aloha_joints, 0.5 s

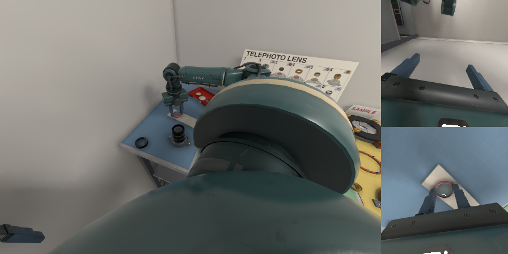R joints 35 77 -40 101 -101 88 53, 398 -453 873, 0 -1 -100, -57 -82 1, 40. L joints 77 46 -73 127 87 -102 80, 347 152 958, 1 1 -100, 0 100 1, 110. Torso joints 376. Base. Head -58 47. Camera 72 -67 1303, 36 -58 -73, -85 -53 0
[1.352, 0.794, -1.274, 2.222, 1.525, -1.783, 1.399, 1.00, 0.613, 1.351, -0.694, 1.760, -1.765, 1.543, 0.927, 0.37, 0.376, 0.000, 0.000, 0.000, -1.008, 0.821]

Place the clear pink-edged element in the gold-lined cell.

[1.352, 0.795, -1.274, 2.223, 1.525, -1.782, 1.399, 1.00, 0.635, 1.410, -0.671, 1.885, -1.709, 1.587, 0.743, 0.28, 0.376, 0.000, 0.000, 0.000, -1.008, 0.821]
